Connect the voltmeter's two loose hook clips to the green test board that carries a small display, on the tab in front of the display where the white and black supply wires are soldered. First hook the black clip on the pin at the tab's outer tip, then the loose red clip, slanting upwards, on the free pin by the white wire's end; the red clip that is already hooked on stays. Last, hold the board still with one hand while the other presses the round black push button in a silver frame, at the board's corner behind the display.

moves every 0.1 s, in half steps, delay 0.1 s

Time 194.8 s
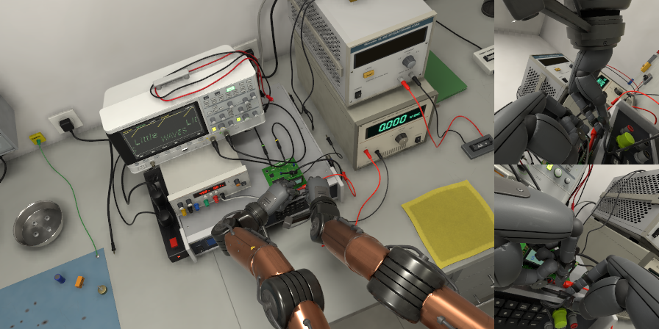C556 R497780411475588539515463592000t508533604i513546606m505538553r491536547e534699319 L490777407555567550450574455000t518463567i515460604m505463562r492466555e487725323

hold
hold
R501496496502508501500
R502492494502514501500t507521491i505477489e485506479
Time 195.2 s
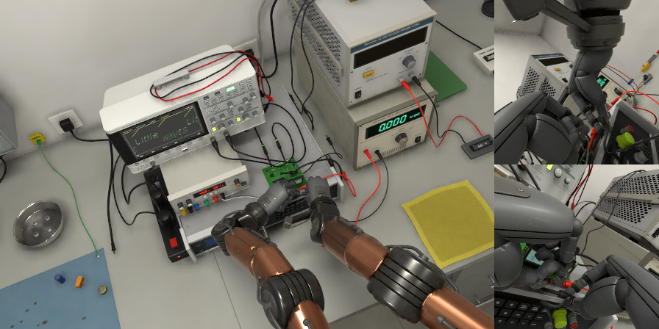C556 R497780410476588540517463591000t508533604i513546606m505538553r491536547e534699318 L490777407555567550450574455000t518463567i515460604m505463562r492466555e487725323

R502492494500518500500t507520492i504478490
R500494494500520500500t507519493i504479491
R501498496500520500500t507518493i504480491
R501500498500518500500
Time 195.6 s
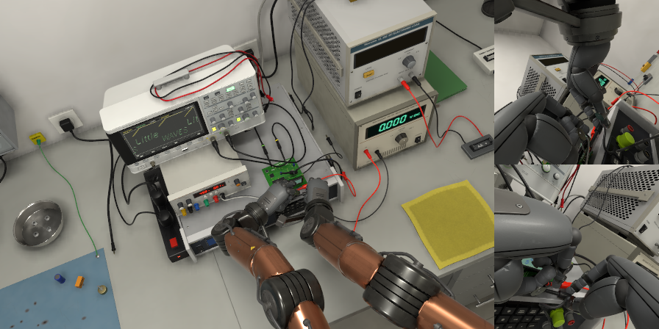C556 R497778409480588543528463588000t508533604i514546606m505538553r491536547e532700316 L490777407555567550450574455000t518463567i515460604m505463562r492466555e487725323

hold
R500500500500504500500
Rt507517494i504481492
hold
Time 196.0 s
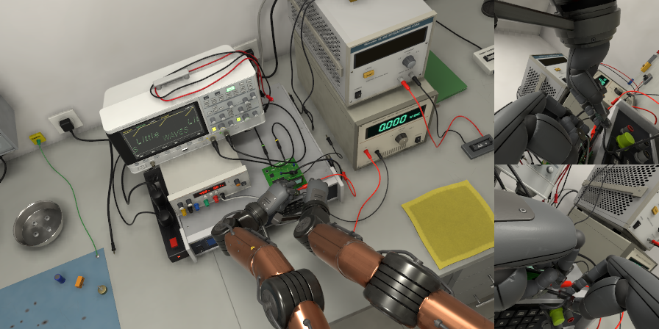C556 R498779409484588544534463586000t508533604i513546606m505538553r491536547e532700317 L490777407555567550450574455000t518463567i515460604m505463562r492466555e487725323

R498500499
hold
R497500497
R498502499
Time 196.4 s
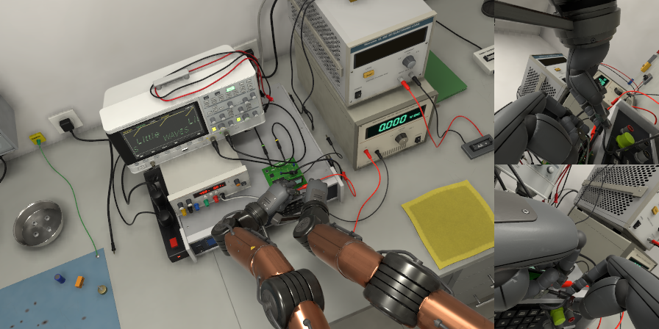C556 R497779409483588544534463586000t508532604i513546606m505538553r491536547e532701317 L490777407555567550450574455000t518463567i515460604m505463562r492466555e487725323

R498504499
R500504500
hold
hold
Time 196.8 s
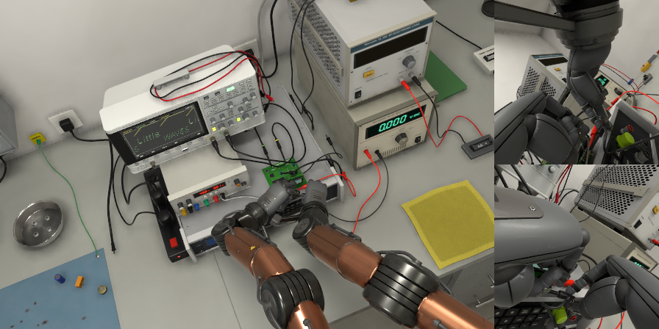C556 R497779409483588544534463586000t508532604i513546606m505538553r491536547e532701317 L490777407555567550450574455000t518463567i515460604m505463562r492466555e487725323

L499504498
R502502501 L497508497
L497510497
R500502500 L498510499
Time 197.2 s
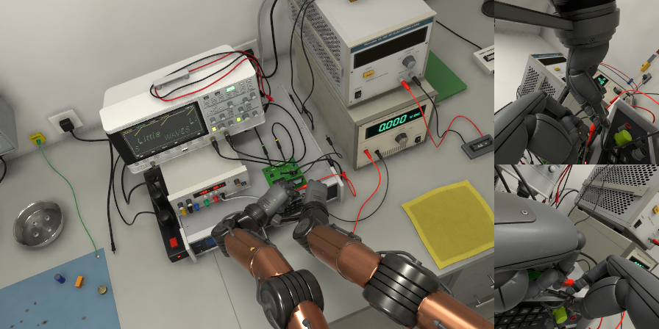C556 R497780409483588544534463586000t508532604i513546606m505538553r491536547e532701317 L489778407555567550450574455000t518463567i515460605m505463562r492466555e486726323

hold
hold
hold
L500504500
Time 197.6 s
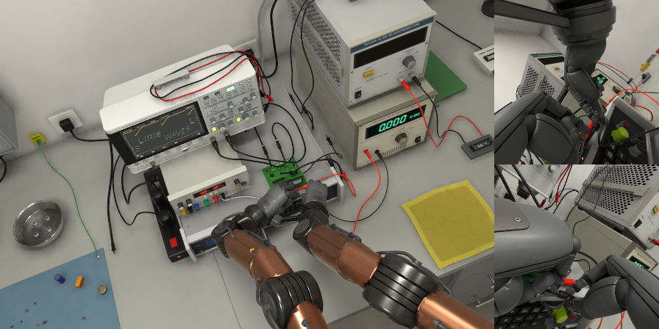C556 R497780409483588544534463586000t508532604i513546606m505538553r491536547e532701317 L489779407555567550450574455000t518463567i515459605m505463562r492466555e486726323

L500508500
L500510500
L500508500
L500506500
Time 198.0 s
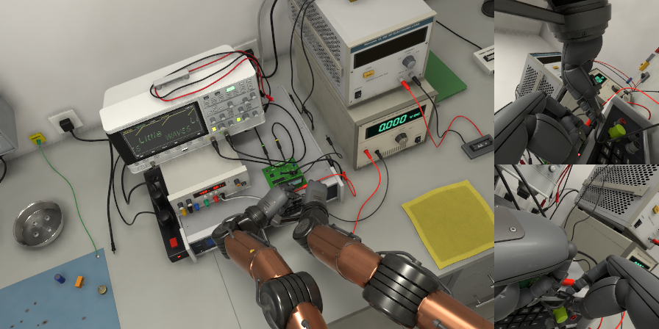C556 R497780409483588544534463586000t508532604i513546606m505538553r491536547e532701317 L489781407555567550450574455000t518463567i515459605m505463562r492466555e486728323

Li499500500
hold
hold
L501490498i500502499
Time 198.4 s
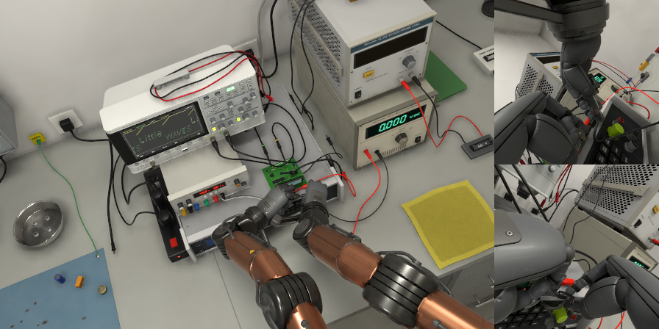C556 R497780409483588544534463586000t508532604i513546606m505538553r491536547e532701317 L489781407555567550450574455000t518463567i514458605m505463562r492466555e486728323

L497482497
R500496500 L486478492i500502499
R502492501 L471482486i500502499
R502488501 L457488482i500500501
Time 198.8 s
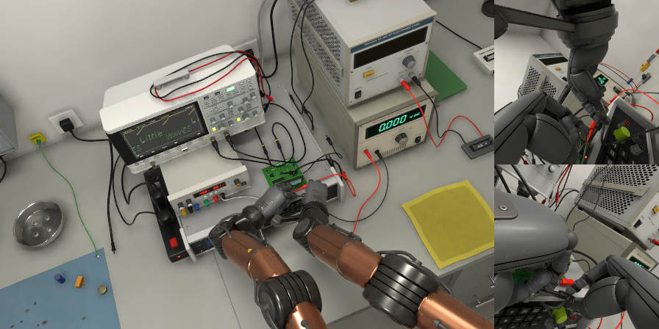C556 R497779409483588544534463586000t508532604i513546606m505538553r491536547e532701317 L487778406555567550450574455000t518463567i515461604m505463562r492466555e486725323

R500488500 L455492481i500499501
L472496488
L491498495
hold
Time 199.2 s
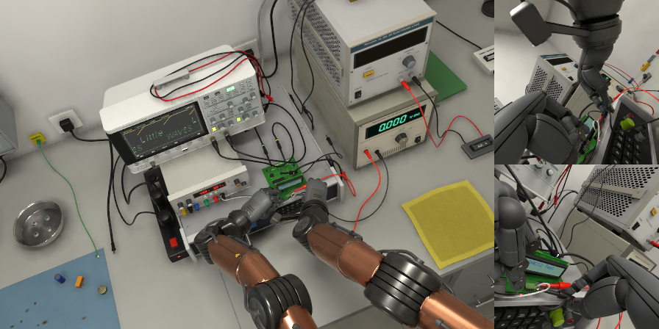C556 R497778409483588544534463586000t508532604i513546606m505538553r491536547e533700317 L479777403555567550450574455000t518463567i515460605m505463562r492466555e481725321

hold
R499498502503500497500
R499498502508500494500
R500502500
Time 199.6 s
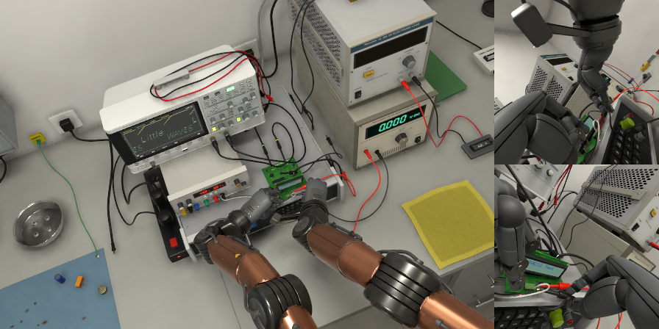C556 R497777409485588546534461586000t508532604i513546606m505538553r491536547e533700317 L479777403555567550450574455000t518463567i515460605m505463562r492466555e481725321

R501504498503500497500
R502506501
R500506500
R500506500
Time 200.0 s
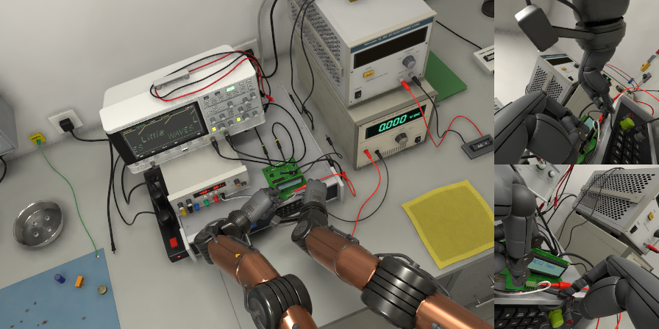C556 R497779409487587548533459585000t508532604i513546606m505538553r491536547e531702316 L479777403555567550450574455000t518463567i515460605m505463562r492466555e481725321

R500506500e495506495
hold
hold
hold
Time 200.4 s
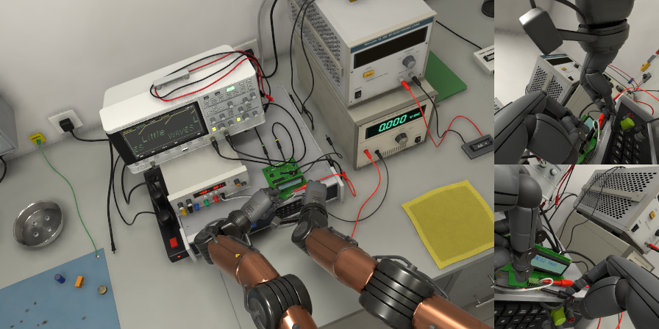C556 R497779409487587547533459585000t508532604i513546606m505538553r491536547e530703316 L479777403555567550450574455000t518463567i515460605m505463562r492466555e481725321

R500500500502500494500
R498500499501500488500
R498500499501500490500
hold
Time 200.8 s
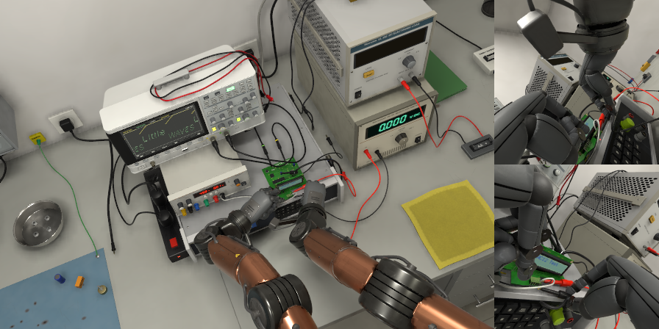C556 R497779409492587548530456585000t508532604i513546606m505538553r491536547e530704316 L479777403555567550450574455000t518463567i515460605m505463562r492466555e481725321

hold
L508500502
L517500507
L526500511
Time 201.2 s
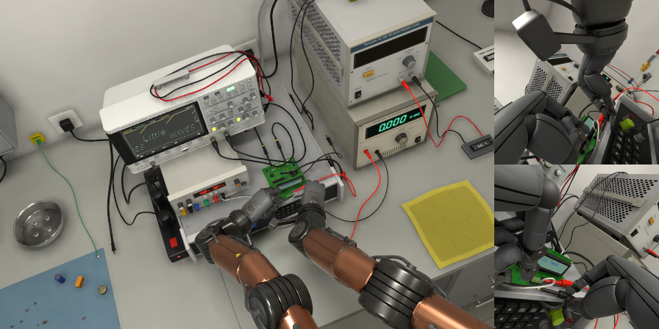C556 R497779409492587548530456585000t508532604i513546606m505538553r491536547e530704316 L480777403555567550450574455000t518463567i515460605m505463562r492466555e481725321

L530502513
L530504513
L530506513
L523510508
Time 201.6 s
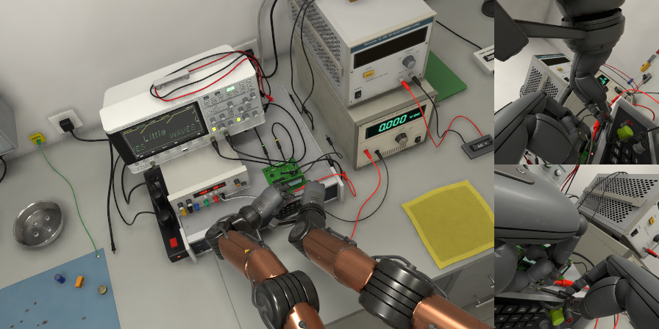C556 R497779409492587548530456585000t508532604i513546606m505538553r491536547e530704316 L487778406555567550450574455000t518463567i515460605m505463562r492466555e485725323

L515512504
L508508502
hold
L500500500
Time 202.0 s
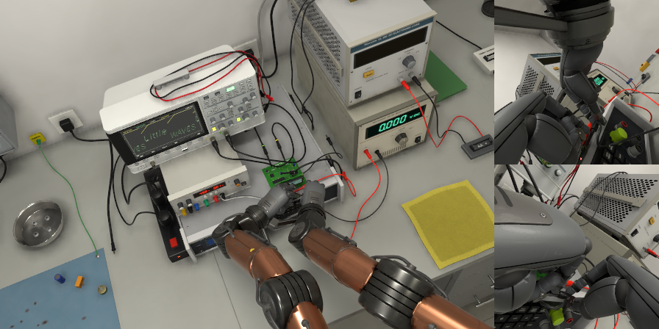C556 R497779409492587548530456585000t508532604i513546606m505538553r491536547e530704316 L489779407555567550450574455000t518463567i515460605m505463562r492466555e486726323

hold
hold
L500502500
L499506502
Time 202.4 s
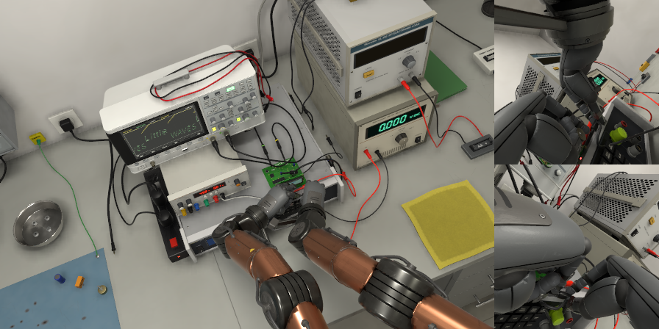C556 R497779409492587548530456585000t508532604i513546606m505538553r491536547e530704316 L489780407555567550450574455000t518463567i515460605m505463562r492466555e486726323

L499510502
L500510500
hold
hold
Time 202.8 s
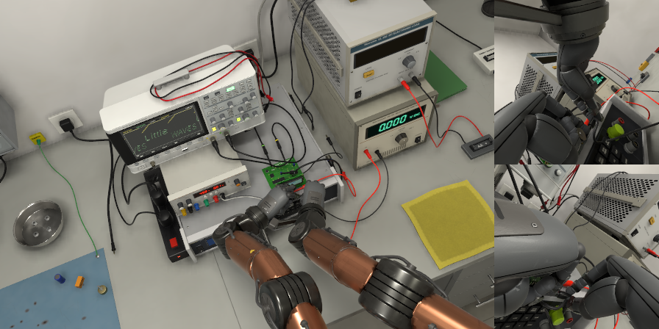C556 R497779409492587548530456585000t508532604i513546606m505538553r491536547e530704316 L489781407555567550450574455000t518463567i515459605m505463562r492466555e486728323

hold
hold
hold
hold
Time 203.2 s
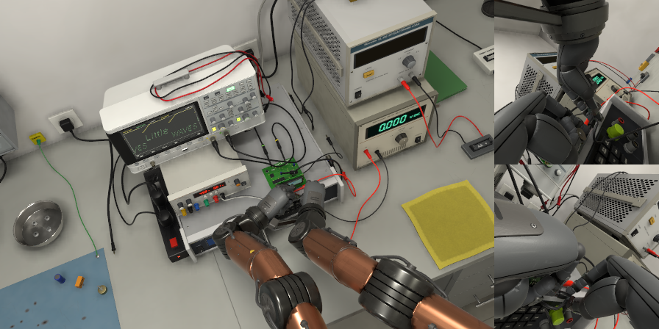C556 R497779409492587548530456585000t508532604i513546606m505538553r491536547e530704316 L489781407555567550450574455000t518463567i515459605m505463562r492466555e486728323

hold
hold
hold
L501506498
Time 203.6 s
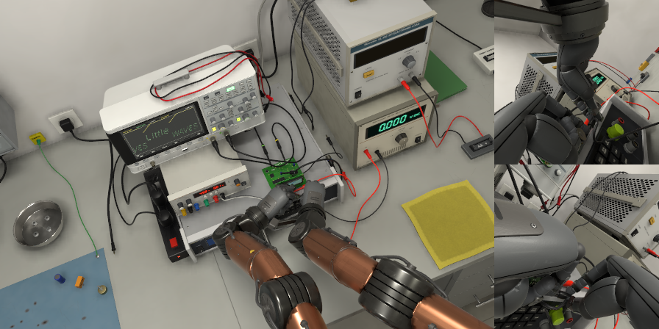C556 R497779409492587548530456585000t508532604i513546606m505538553r491536547e530704316 L489781407555567550450574455000t518463567i515459605m505463562r492466555e486728323

L501510498i499501499
hold
Li500503499
L502508501
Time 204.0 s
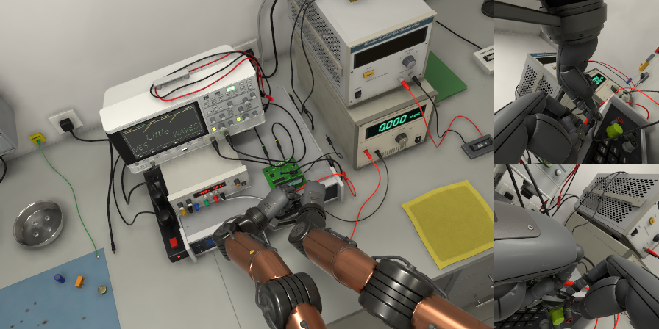C556 R497779409492587548530456585000t508532604i513546606m505538553r491536547e530704316 L489781407555567550450575455000t518463567i514457605m505463562r492466555e486728323

hold
L502508501
L502512501i500505498
L501516498
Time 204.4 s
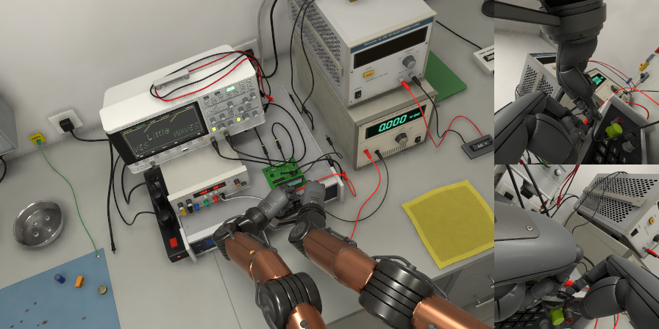C556 R497779409492587548530456585000t508532604i513546606m505538553r491536547e530704316 L489782407555567551451575455000t518463567i514457605m505463562r492466555e486728323

Li501506498
Li501508497
Li501509497
hold
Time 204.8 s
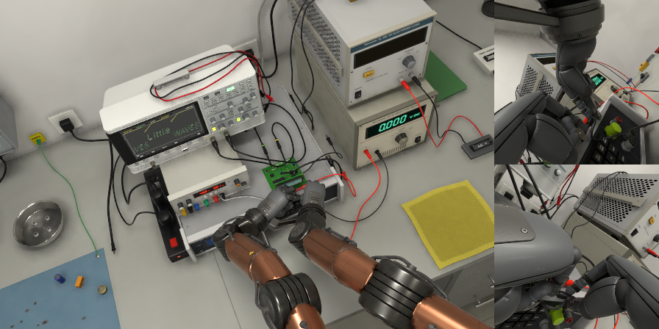C556 R497779409492587548530456585000t508532604i513546606m505538553r491536547e530704316 L489782406555566551451575456000t518463567i514456606m505463562r492466555e485729323

Rt506517494i503482492 Li501510497
Rt506511496i502488495m500500502r500499502 L502504501i501509497
Rt505500499i500500498m500500505r500499504 L502492501i502510496
Rt505492500i499509499m500498507r500498508 L500482500
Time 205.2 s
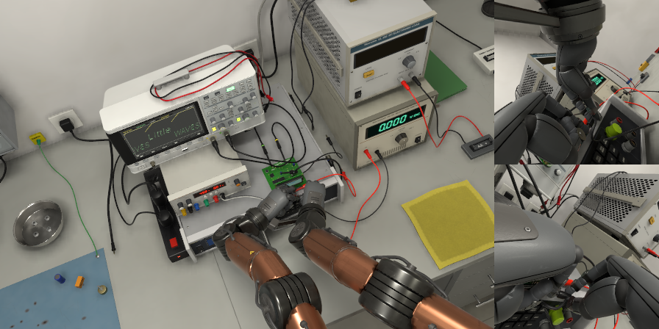C556 R497779409492587548530456585000t508532604i514546606m505538553r491535548e530704316 L489781406555567551451575455000t518463567i514460605m505463562r492466555e486728323

Rt505491500i499510499m500499505 L497476497i501505498
Rt505492501i499510500 L493480496i499497501
R502500501t503494500i499504500m500500502r500500502 L487490494i499495502
Rt503496500 L481496493i499495502
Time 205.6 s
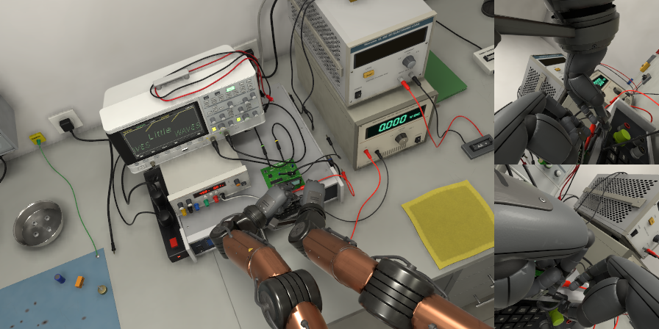C556 R497779409492587548530456585010t512523604i513555605m505536559r491534555e530704316 L488778406555567550450574455000t518463567i515464603m505463562r492466555e486724323

R500498500m500500502 L476494489
R502488499m500500502 L475492487
R505474497t501500501i500501501 L477492487
R511464491501492502500i499501501 L479488488501496498500
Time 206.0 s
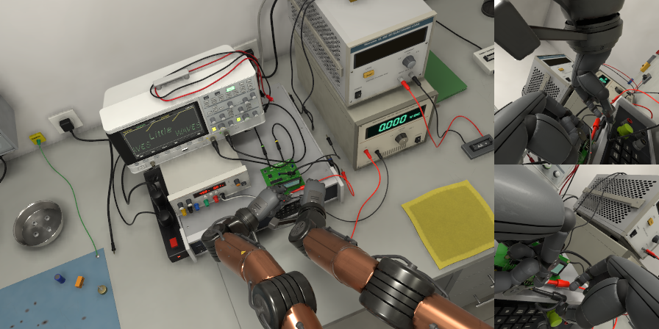C556 R498778409492587548530456585012t514520604i513555605m505536562r491534555e531703316 L483777404555567550450574455000t518463567i514460604m505463562r492466555e483724322

R521462483501484502500t500502501 L481484486e501482496
R530470475503480503500t500503500 L487480486500494500500
R535484472503476505500t498502500i500499500 L491478487500494500500
R540492470501474504500t498502499 L493478488501492498500
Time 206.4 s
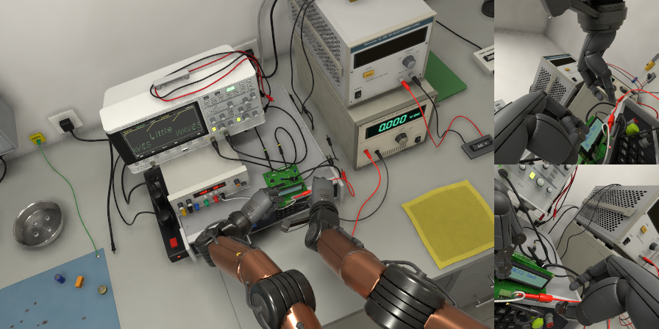C556 R502771405484586548520455587011t514522605i512556606m506536562r491534555e532694310 L479773401553567552453575453000t518463567i514460604m505463562r492466555e483720321

R542492468499474504500 L495476488502492499500
R535492472501476504500 L498478491502492501500
R523492477501480504500e545464523 L498484491500494500500
R510494486501486502500e524482511 L497490495
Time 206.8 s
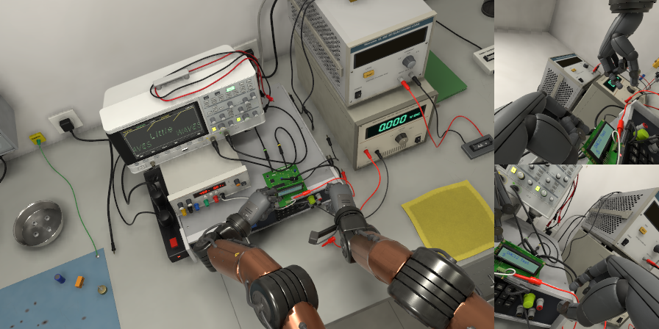C556 R510769399473585545506455589009t513523604i512555606m506536562r491534555e540684311 L478768399550566556456575451000t518463567i514460604m505463562r492466555e484713320

Re509492505
hold
hold
L501500498
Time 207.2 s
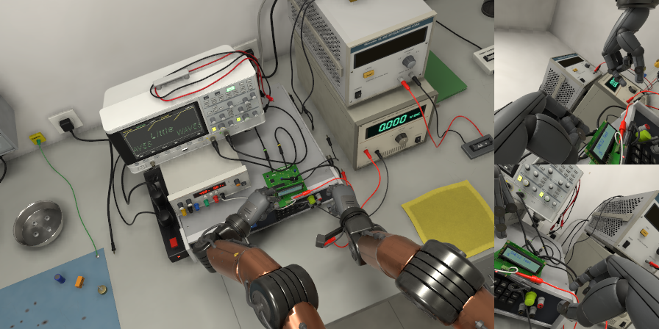C556 R510769398470585544502455589009t512523604i512555606m506536562r491534555e543681313 L478768398550566556456575451000t518463567i514460604m505463562r492466555e484711320

hold
Ri500501500
Rt500494501i500508501m499501506
Rt500482502i501519501m499505523
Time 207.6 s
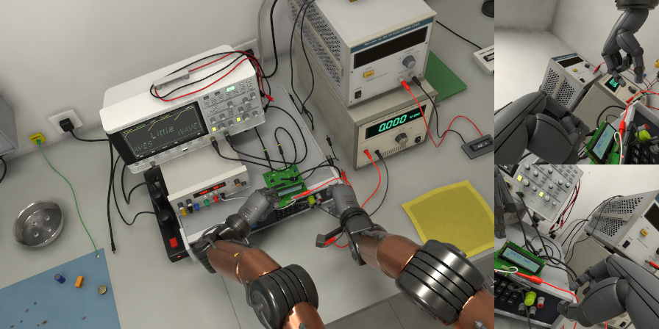C556 R510769398470585544502455589010t512523604i512556606m505536562r491534555e543681313 L478768398550566556456575451000t518463567i514460604m505463562r492466555e484711320

Rt500472500i503526500m498532540
Rt500472498i505525498m501551536
Rt500480497m504546521
Ri502509498m500526504
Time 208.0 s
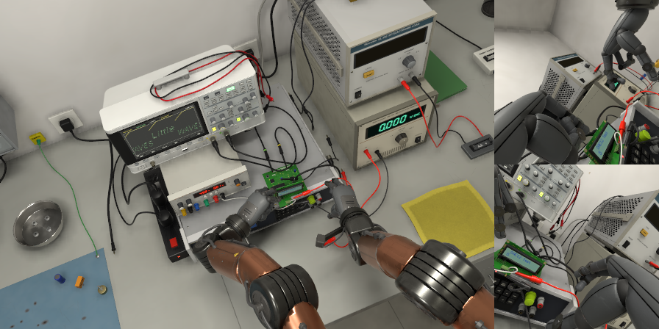C556 R510769398470585544502455589076t512493604i517585605m505578606r491534555e543681313 L478768398550566556456575451000t518463567i514460604m505463562r492466555e484711320

Ri503504499m500511499
hold
hold
R505506495500492500500t500509501i501491501m500489500
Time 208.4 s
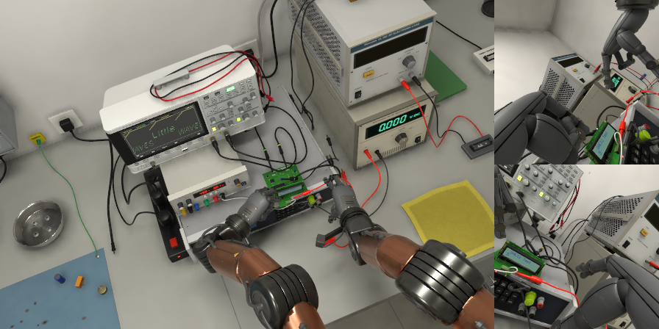C556 R510769398470585544502455589080t512489603i520589604m506589605r491534555e543681313 L478768398550566556456575451000t518463567i514460604m505463562r492466555e484711320

R509512490501484502500t500512501i500488501m500487500
R514518487501474504500t500515501i500487500m500488500
R515522483503468505500t500513500i500489500m500488500
R516524482502464507500t500513500i500488500m500488500
